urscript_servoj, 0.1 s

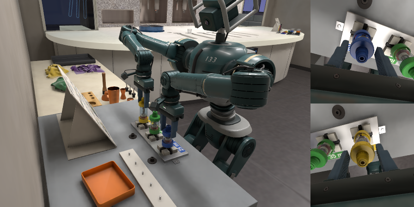R joints 112 38 -106 126 -77 79 -96, 337 -114 134, 0 -1 -100, 1 -100 1, 54. L joints 105 37 -105 127 -84 78 95, 334 106 102, 0 0 -100, 12 -99 0, 54. Torso joints 391. Base. Camera 741 735 548, -44 -80 -41, -88 47 3
servoj([1.9547, 0.6635, -1.8431, 2.2046, -1.3432, 1.3781, -1.6697]) # right
rq_move(130) # right
servoj([1.8334, 0.6437, -1.8309, 2.2130, -1.4606, 1.3632, 1.6510]) # left
rq_move(130) # left
set_torso([0.391])
set_base([0.000, 0.000, 0.0000])

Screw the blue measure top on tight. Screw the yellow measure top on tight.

servoj([1.9167, 0.6710, -1.7988, 2.2073, -1.3603, 1.4098, -2.1703]) # right
servoj([1.8473, 0.6383, -1.8451, 2.2104, -1.4514, 1.3549, 2.1576]) # left
set_base([0.000, 0.000, -0.0002])
